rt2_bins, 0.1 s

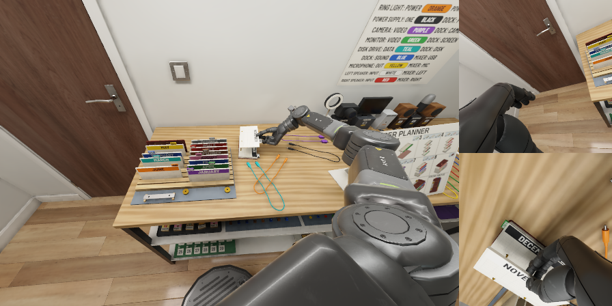R 531 -480 86, 54 82 -17, -8 -15 -99, 0, tips 15 41 124, 24 55 125, 7 54 125, -10 42 56, -22 42 51. L 271 340 477, 0 0 -100, -100 0 0, 96, tips 15 12 123, 21 -106 124, 4 -106 125, -13 -107 122, -28 -104 102. Base. Head -30 44. Camera 76 -42 580, 61 -36 -71, -50 -87 1

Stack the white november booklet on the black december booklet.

0 128 128 127 125 130 128 255 128 128 128 128 128 128 128 128 128 128 128 128 128 128 128 128 128 128 128 128 128 0 128 128 128 128 128 128 128 128 128 128 128 128 128 128 128 128 128 128 128 128
